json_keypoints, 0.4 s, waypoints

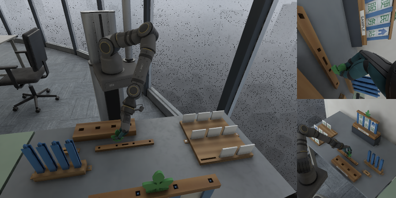R 503 -112 74, -15 -50 -85, 96 -29 0, 2, tips 12 29 105, 18 41 105, 3 45 104. Base. Camera 999 -217 625, -73 38 -57, 45 90 2
{"arm": {"points": [521.6, -52.2, 176.4, 492.8, -109.4, 74.3, 513.7, -115.6, 74.3], "thumb": [11.6, 28.8, 104.6], "index": [17.5, 41.5, 105.2], "middle": [3.4, 44.9, 104.5]}, "base": [0.0, 0.0, 0.000]}

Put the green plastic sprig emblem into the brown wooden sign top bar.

{"arm": {"points": [529.4, -30.0, 163.8, 501.4, -86.5, 61.2, 520.6, -92.2, 61.1], "thumb": [14.0, 41.6, 100.3], "index": [16.7, 36.0, 102.7], "middle": [3.5, 42.7, 103.4]}}
